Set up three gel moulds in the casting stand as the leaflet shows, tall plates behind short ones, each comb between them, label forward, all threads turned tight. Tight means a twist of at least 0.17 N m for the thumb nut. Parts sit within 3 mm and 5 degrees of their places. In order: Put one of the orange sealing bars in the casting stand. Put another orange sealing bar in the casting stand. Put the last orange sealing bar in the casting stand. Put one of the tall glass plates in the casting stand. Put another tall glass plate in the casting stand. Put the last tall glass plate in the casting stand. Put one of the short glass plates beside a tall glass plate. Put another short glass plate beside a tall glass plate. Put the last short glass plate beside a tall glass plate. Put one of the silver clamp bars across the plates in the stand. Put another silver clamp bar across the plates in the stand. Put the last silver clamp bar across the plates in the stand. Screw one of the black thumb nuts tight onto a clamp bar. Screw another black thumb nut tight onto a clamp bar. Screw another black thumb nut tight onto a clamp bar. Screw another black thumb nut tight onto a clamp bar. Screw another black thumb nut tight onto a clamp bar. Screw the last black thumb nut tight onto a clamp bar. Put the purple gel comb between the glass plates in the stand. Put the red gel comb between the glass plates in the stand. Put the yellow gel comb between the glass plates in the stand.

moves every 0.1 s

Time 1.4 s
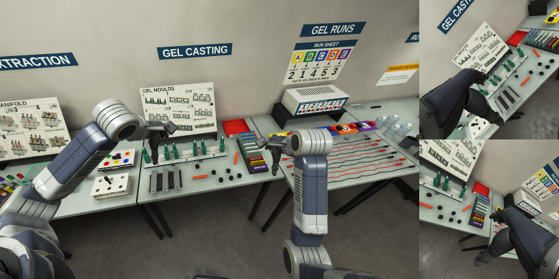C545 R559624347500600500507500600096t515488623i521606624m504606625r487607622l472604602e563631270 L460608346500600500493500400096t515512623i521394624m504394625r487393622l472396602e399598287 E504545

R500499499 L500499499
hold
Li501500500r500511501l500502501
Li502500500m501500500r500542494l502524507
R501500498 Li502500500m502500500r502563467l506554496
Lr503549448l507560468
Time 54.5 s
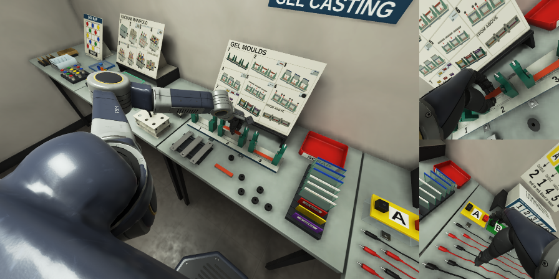C549 R637606261500600500560500580096t515488623i521606624m504606625r487607622l472604602e610595174 L529635380500600500440500420011t515467624i524441625m507441626r490458556l478458551e439563341 E537549

L500519499500501500500e506508502
L500525499
L500525499
L499520499
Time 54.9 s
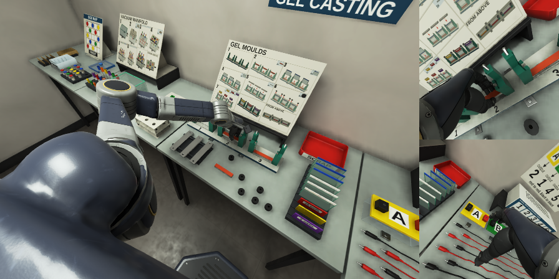C549 R637606261500600500560500580096t515488623i521606624m504606625r487607622l472604602e610595174 L530647380500600500439500421011t515467624i524441625m507441626r490458556l478458551e441568341 E537549

L499514499
L499506499
L499501499
hold
hold
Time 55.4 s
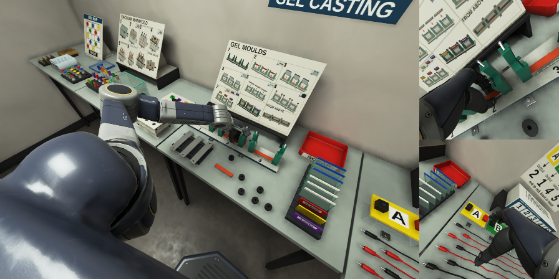C549 R637606261500600500560500580096t515488623i521606624m504606625r487607622l472604602e610595174 L530649380500600501439500421011t516467624i524441625m507442625r490458556l478458551e441571341 E537549

Lt500492498i499503499m499504499
Lt500499500i500500501m500500501
L499500500t500501500i500498500m500498500
Lt500502500i500497500m501497500
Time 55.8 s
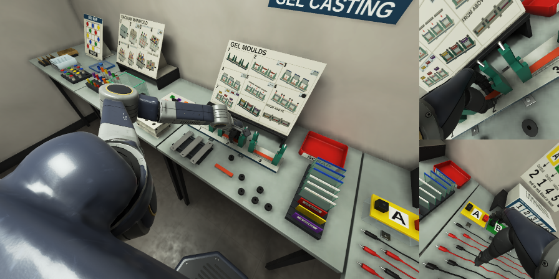C549 R637606261500600500560500580096t515488623i521606624m504606625r487607622l472604602e610595174 L530649380500600501439500421014t516469625i524440625m507441625r490458556l478458551e441571341 E537549

Lt500503500i500496500m500495500
L499500499t500504499i500496500m500492500r500501502l500501501
Lt500502500i500497500m500492501r501503503l500500503
Lm500496500r500501506l500501504
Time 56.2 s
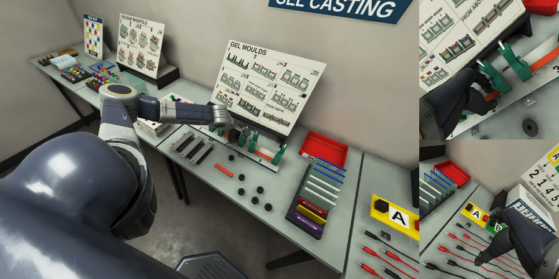C549 R637606261500600500560500580096t515488623i521606624m504606625r487607622l472604602e610595174 L530649380500600500439500421023t515473624i523435625m507434625r490459558l478459552e441571341 E537549

Li500499500m499500500r500501504
Li500499500r500500503l501502504
Lm500501500r500500502
Lr500500502l501501503
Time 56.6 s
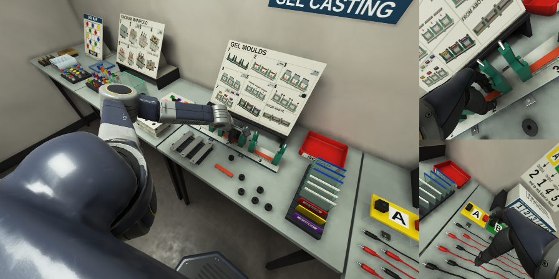C549 R637606261500600500560500580096t515488623i521606624m504606625r487607622l472604602e610595174 L530649380500600500439500421024t515473625i524434625m506433625r490460563l478461557e441571341 E537549

L499495499r500500502
L499489499r500500502
L496485494r500500502l500500501e497489500
L490485486e490488497
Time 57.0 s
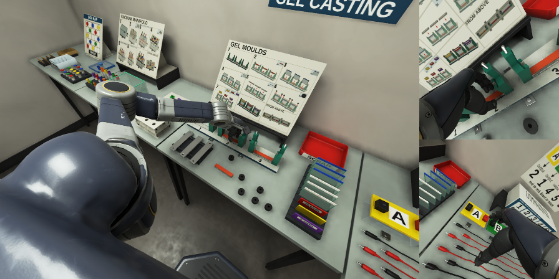C549 R637606261500600500560500580096t515488623i521606624m504606625r487607622l472604602e610595174 L529645379500600500439500421024t515473625i524434625m507434625r490460565l479461559e440568341 E537549

L484487476e482490493
L479490466
L479495457499500500500
L485500451
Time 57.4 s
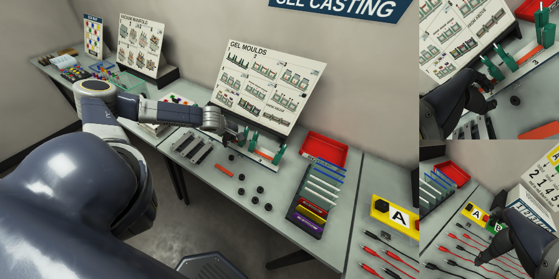C549 R637605261500600500560500580096t515488623i521606624m504606625r487607622l472604602e610595174 L521641365500600500439500421024t515473625i524434625m507434625r490460566l479461560e430566336 E537549

L492502449e490510493
L497502451e496510497
L499501458
L499501468
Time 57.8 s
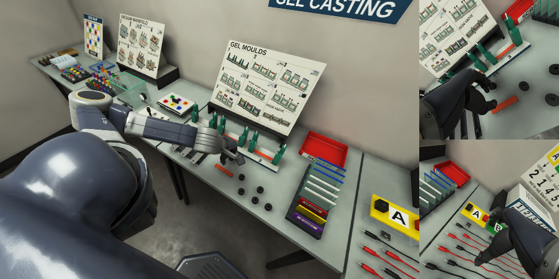C549 R637606261500600500560500580096t515488623i521606624m504606625r487607622l472604602e610595174 L519642344500600500439500421024t515473625i524434625m507434625r490460566l479461560e427572334 E537549

L500500480
L500500491
hold
hold
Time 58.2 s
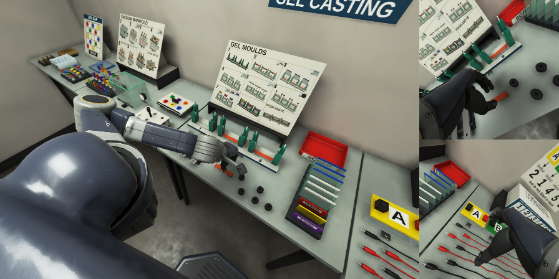C549 R638606261500600500560500580096t515488623i521606624m504606625r487607622l472604602e610595174 L520642338500600499439499421024t515473625i524434625m507434625r490460566l479461560e427574334 E537549

L499499500
L499504499
L499514499
L499520499500501499500
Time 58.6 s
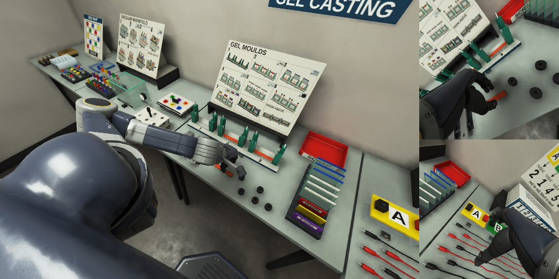C549 R637606261500600500560500580096t515488623i521606624m504606625r487607622l472604602e610595174 L520646338500600499439499421024t515473625i524434625m507434625r490460566l479461560e427576333 E537549

L499521499e501512497
L499518499t500494500i500504500m500505500
L499513499
L499507500t500494500i500505500m500505500
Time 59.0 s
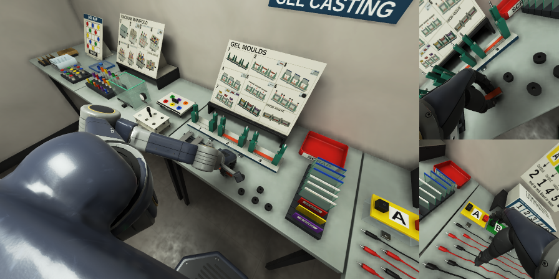C549 R637606261500600500560500580096t515488623i521606624m504606625r487607622l472604602e610595174 L519653338501600499438500421015t515468625i524437625m507438625r490460566l479461560e427581332 E537549

L499503500t500495500i500505500m500505500
Lt500496500i500505500m500505500
Lt500496498i500501499m500501499
Lt500490496i499503498m499503497r500500498l500500498
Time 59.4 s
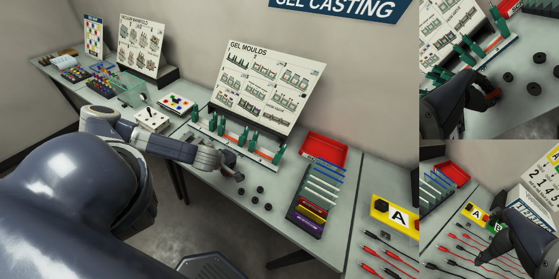C549 R638606261500600500560500580096t515488623i521606624m504606625r487607622l472604602e610595174 L520653338501600499438500421013t515468625i524439625m507440625r490460566l479461560e427581332 E537549

Lt501483494i499506497m499506496r500500497l501500497
Lt501483494i499507498m499507497r500500497
Lr500500497l501499497
Lt501484495r500500497
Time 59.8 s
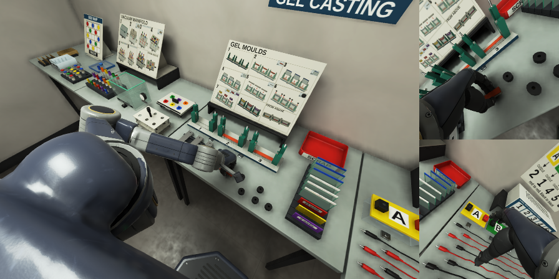C549 R638606261500600500560500580096t515488623i521606624m504606625r487607622l472604602e610595174 L520653338501600499438500421011t515466624i524439625m506440625r490460562l479460556e427581332 E537549

L499497500r500500497l500500498
L499491501r500500497l500500498
L496486507501500500500
L491485516501500501500t502485495m500508497r500499497l500499498
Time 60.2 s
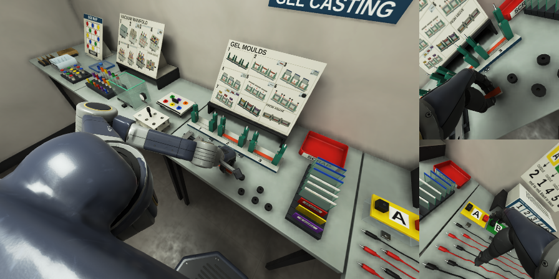C549 R637606261500600500560500580096t515488623i521606624m504606625r487607622l472604602e610595174 L518649341500600500438500421011t515465624i524439625m506439625r490460559l479460553e426579332 E537549

L486484527501499501500e489472499
L480482538501499502500e488465497
L477481544501500502500t501485495i499508497r500499499l500499499e488461495
L476480546502500502500e492460494
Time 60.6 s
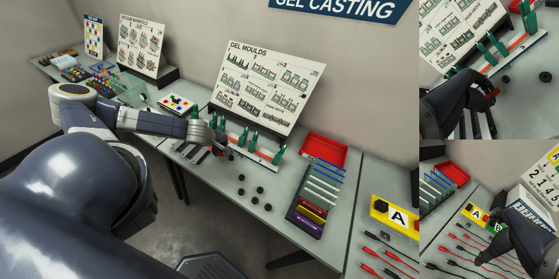C549 R638606261500600500560500580096t515488623i521606624m504606625r487607622l472604602e610595174 L510642358497600502439500421011t515466624i524440625m506440625r490459557l478459552e421565330 E537549

L476479546502499502500e496464495
L477479546502499502500i498507498r499499499e498467495
L477480547502500502500e503469497
L478482548502500502500
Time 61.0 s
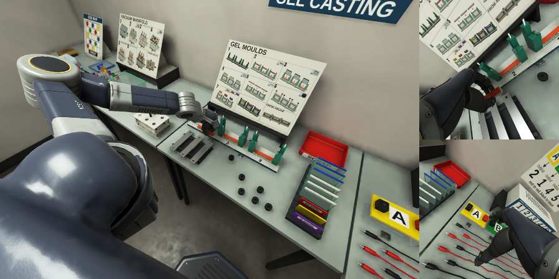C549 R638605261500600500560500580096t515488623i521606624m504606625r487607622l472604602e610595174 L499633379494600504440500420011t515466624i523439625m506440625r490458556l478458551e420548328 E537549

L483484549502499502500
L489488549502499502500
L496493543
L503498532501500501500e516507513
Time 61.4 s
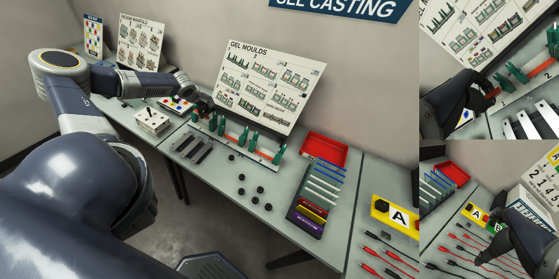C549 R638605261500600500560500580096t515488623i521606624m504606625r487607622l472604602e610595174 L495628400492599506441500420011t515466624i523439625m506440625r490458556l478458551e425547331 E537549

L505501519
L502501507
hold
hold
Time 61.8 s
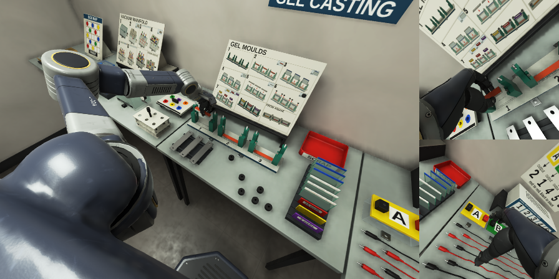C549 R637606261500600500560500580096t515488623i521606624m504606625r487607622l472604602e610595174 L496629403491599507440500420011t515466624i523439625m506440625r490458556l478458551e428549334 E537549

hold
L499504499
L499509500500501501500
L499510500
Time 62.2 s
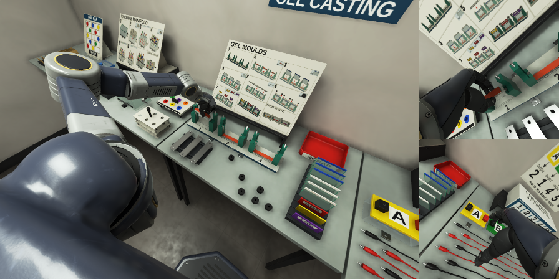C549 R637606261500600500560500580096t515488623i521606624m504606625r487607622l472604602e610595174 L496632404490599507440500420011t515466624i523439625m506440625r490458556l478458551e428550334 E537549

L499509499
L501506497500500499500
L502502497500500498500
L500500499498500496500
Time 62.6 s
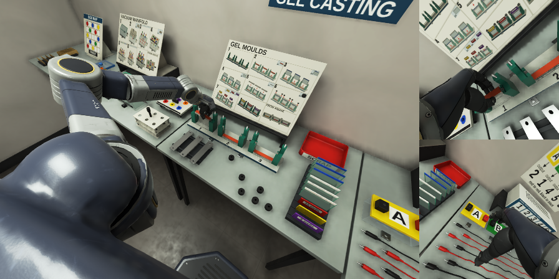C549 R637606261500600500560500580096t515488623i521606624m504606625r487607622l472604602e610595174 L497634403492599506440500420011t515466624i523439625m506440625r490458556l478458551e428552334 E537549

L498501500495500494500
L497502500495500494500
L498502500497500495500
L499501500
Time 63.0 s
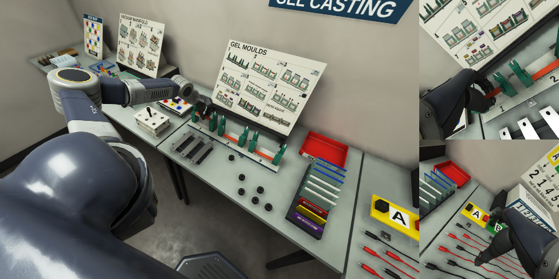C549 R637606261500600500560500580096t515488623i521606624m504606625r487607622l472604602e610595174 L496635403500600500440501420011t515466624i523439625m506440625r490458556l478458551e425557333 E537549

hold
hold
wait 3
L500499498
hold
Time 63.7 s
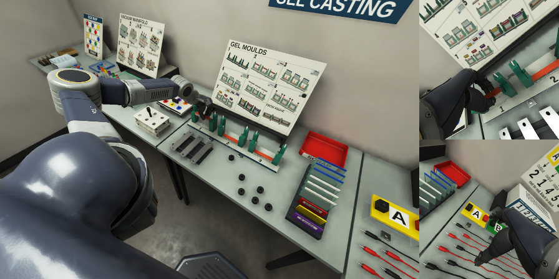C549 R637606261500600500560500580096t515488623i521606624m504606625r487607622l472604602e610595174 L496635403500600501440501420011t515466624i523439625m506440625r490458556l478458551e425558333 E537549

hold
L499509500499501499500
L499519500498501499500e503515503
L500525500t501486496i499508498r500499500e506514504
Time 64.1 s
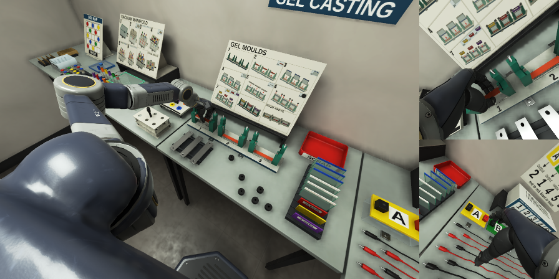C549 R638606261500600500560500580096t515488623i521606624m504606625r487607622l472604602e610595174 L496641403501600499439500421011t515466624i523439625m506440625r490458556l478458551e426561333 E537549

L500525500e504514502
L500520499e505513503
L499513499e503509501
L499506499e502505501
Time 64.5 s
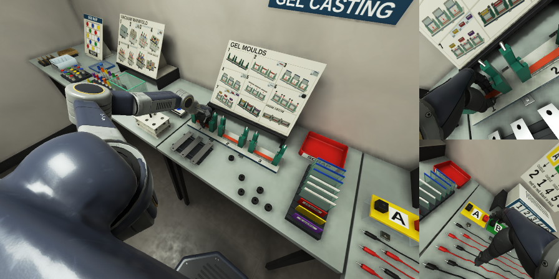C549 R637606261500600500560500580096t515488623i521606624m504606625r487607622l472604602e610595174 L496649403501600499439500421011t515466625i523440625m506440625r490457556l478458551e427567334 E537549

Le500502500
hold
hold
Lt501488497i499505498m500505498
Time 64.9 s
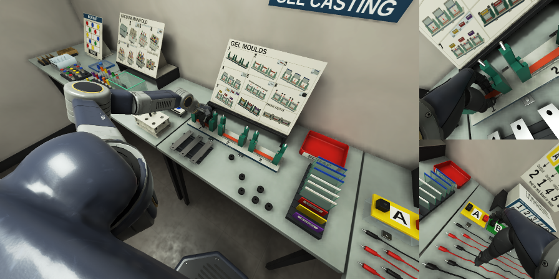C549 R637605261500600500560500580096t515488623i521606624m504606625r487607622l472604602e610594174 L496648404501600499439500421011t515466625i523440625m506440625r490457556l478458551e427566334 E537549

Lt500496499i500502499m500502499
L499500499t500501500i500499500m500499500
Lt500502500i500498500m500498500
Lt500503499i500496500m500496500
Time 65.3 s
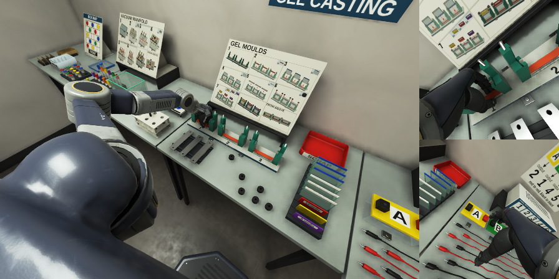C549 R637605261500600500560500580096t515488623i521606624m504606625r487607622l472604602e610594174 L496648403501600499439500421015t515469625i523439625m506439625r490457556l478458551e427566334 E537549

Lt500503499i500495500m500495500
Lt500504500i500494501m500494501r500501502l500501501
Li500497500m500494501r500502506l501502505
Lm500498500r500501504l500501504
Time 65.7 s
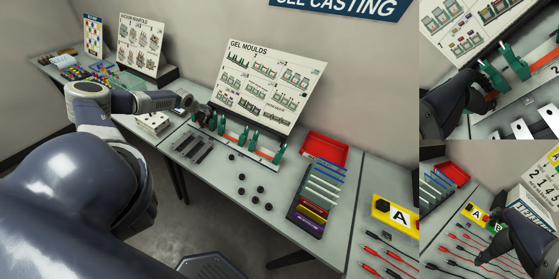C549 R637605261500600500560500580096t515488623i521606624m504606625r487607622l472604602e610594174 L496648403501600499439500421025t515473625i523433625m506432625r490459560l478460555e427566334 E537549

Lm500501500
L500496499t500495500i501504500m500504500r500501505l501501504
L500487499m500505500l501501504
L500475499i500504500m500505500e497485499
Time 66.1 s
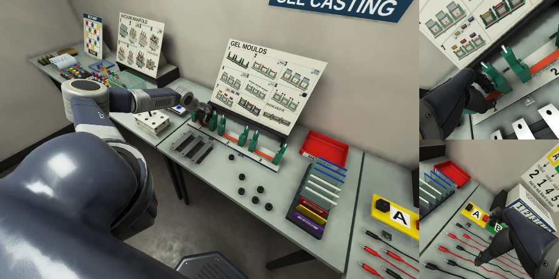C549 R637605261500600500560500580096t515488623i521606624m504606625r487607622l472604602e610594174 L496646403501600499439500421019t515470625i524436625m506436625r490460565l479461559e427564334 E537549

L502462500t501496499i499501500m500502500e498479499
L506452500t501491497i499503499m500503498r500499498l500500499e500474499
L516452498t501500500i500501500m500501500r500500501l500500501e507471502
L527458494t500503501r500500501e513475505
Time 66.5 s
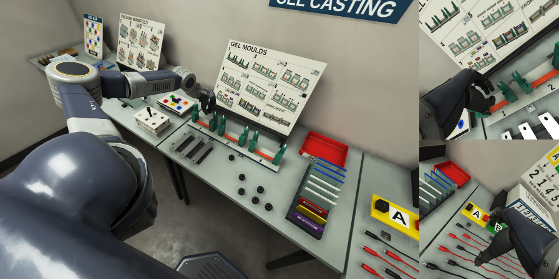C549 R638605261500600500560500580096t515488623i521606624m504606625r487607622l472604602e610595174 L501625403501600499439500421011t516465624i523439625m506439625r490460566l478461560e427554334 E537549

L539469489m500499501l500500501e521478509
L547482484e526488512
L551491480e528496513
L552496476
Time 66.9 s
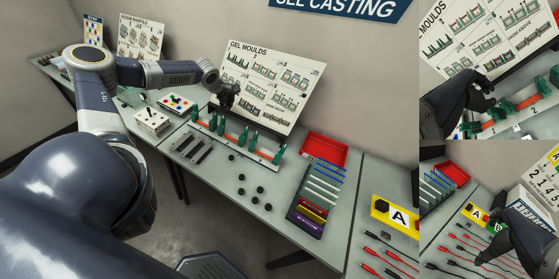C549 R637606261500600500560500580096t515488623i521606624m504606625r487607622l472604602e610595174 L522618396501600499439499421014t515468624i524439625m506438625r490460566l478461560e437548338 E537549

L551500474e531505513
L549502472501500500500e532509512
L549503471e535504510
L549503470e541502509
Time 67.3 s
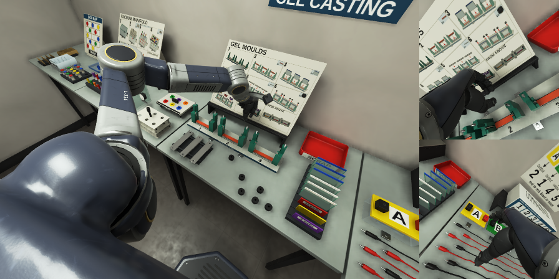C549 R637606261500600500560500580096t515488623i521606624m504606625r487607622l472604602e610595174 L545620384501600499439500421014t515468624i524439625m506438625r490460566l478461560e451549343 E537549

L548504470e542500506
L547504469e545503504
L547503469e545503501
L547503468e548504498
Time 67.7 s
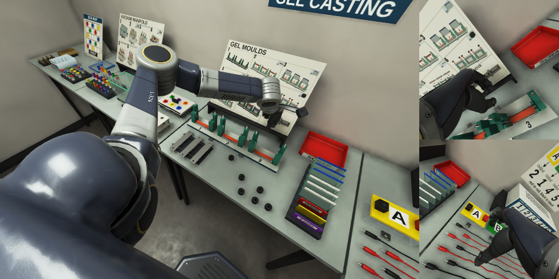C549 R637606261500600500560500580096t515488623i521606624m504606625r487607622l472604602e610595174 L566622371501600499439500421014t515468624i524439625m506438625r490460566l478461560e470549345 E537549

L546503468e547505495
L546503467e547507492
L545503467e549507488
L545504466
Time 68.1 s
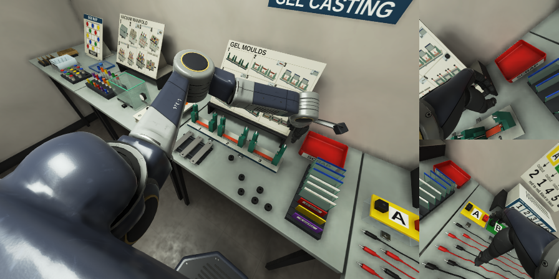C549 R637606261500600500560500580096t515488623i521606624m504606625r487607622l472604602e609595174 L585623358500600499439499421014t515468625i524439625m506438625r490460566l478461560e491552342 E537549

L545503466
L545503466e547509476
L543504467
L540504469501500500500
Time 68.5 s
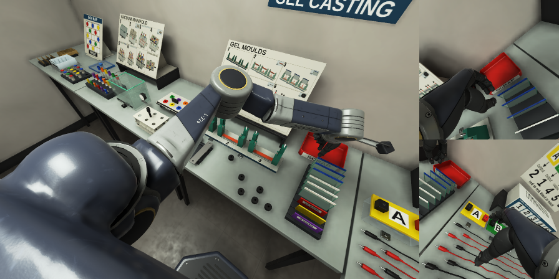C549 R637606261500600500560500580096t515488623i521606624m504606625r487607622l472604602e609595174 L607626342500600499439499421014t515468625i524439625m506438625r490460566l478461560e511556332 E537549

L532503474
L522502482
L510501491
hold
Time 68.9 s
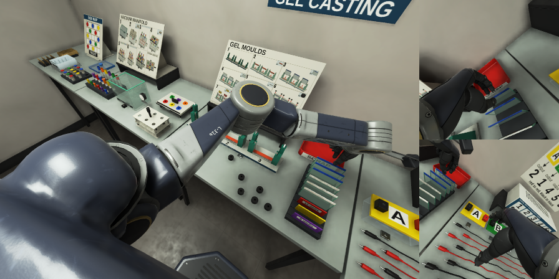C549 R637606261500600500560500580096t515488623i521606624m504606625r487607622l472604602e609595174 L616627336500600500439500421014t515468625i524439625m506438625r490460566l478461560e522560323 E537549

hold
hold
hold
hold
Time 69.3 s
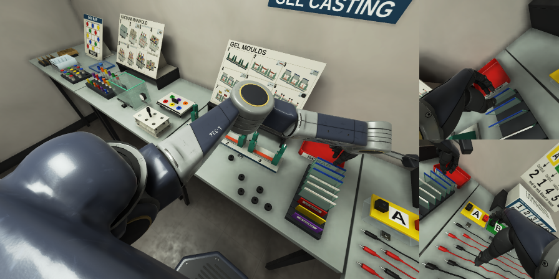C549 R637606261500600500560500580096t515488623i521606624m504606625r487607622l472604602e609595174 L616627336500600500439500421014t515468625i524439625m506438625r490460566l478461560e522560323 E537549

hold
hold
hold
L498507503e502502498
L499514505
